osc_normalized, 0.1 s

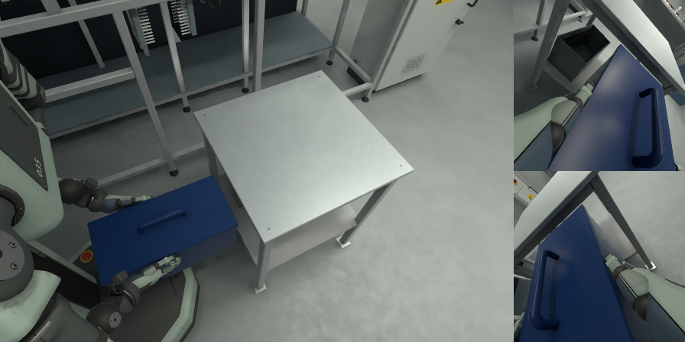R 188 -56 364, 21 96 -19, 75 -29 -59, 26, tips 47 87 62, 23 121 81, 4 130 84, -15 122 82. L 195 33 367, 34 -92 -18, -73 -38 57, 25, tips 47 -87 62, 23 -121 81, 4 -130 85, -15 -123 81. Camera 296 -414 1172, 27 47 -84, 89 -46 3

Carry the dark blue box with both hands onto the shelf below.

[0.003, -0.001, -0.054, 0.000, 0.000, 0.000, 0.74, 0.000, 0.000, 0.000, 0.000, 0.000, 0.000, 0.000, 0.000, 0.000, 0.000, 0.000, 0.000, 0.005, 0.000, -0.057, 0.000, 0.000, 0.000, 0.75, 0.000, 0.000, 0.000, 0.000, 0.000, 0.000, 0.000, 0.000, 0.000, 0.000, 0.000, 0.000]
